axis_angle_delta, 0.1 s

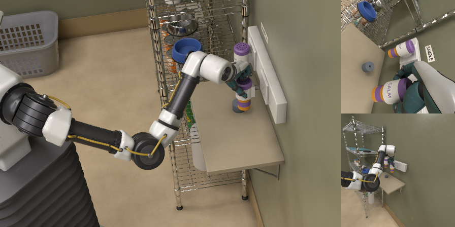R 589 -469 206, 25 -30 -92, 87 49 8, 44, tips 2 15 123, 25 72 125, 7 76 126, -10 43 56, -22 42 51. Base. Camera -526 -1239 1457, 50 50 -70, 63 -77 -9

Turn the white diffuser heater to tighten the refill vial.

position: 0.4 -0.4 0.0; rotation: 0.56 -0.44 -0.71 2.8; gripper: 2.9; thumb: 0.9 3.3 -0.7; index: -0.3 -1.5 -0.3; middle: -0.1 -1.8 -0.6; ring: 0.0 -0.1 0.1; little: 0.0 0.0 0.0
base: 0.0 0.0 0.0
